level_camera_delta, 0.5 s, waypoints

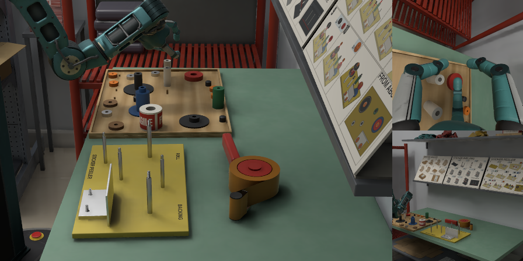R -71 581 1769, 45 58 68, 90 -31 -32, 40, tips 0 -28 153, 24 14 152, -25 14 153. Base. Camera 688, 0 44 90, 100 -1 0

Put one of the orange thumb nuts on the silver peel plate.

R480508499482463454500t500500500i500500500m500500500 B500500500
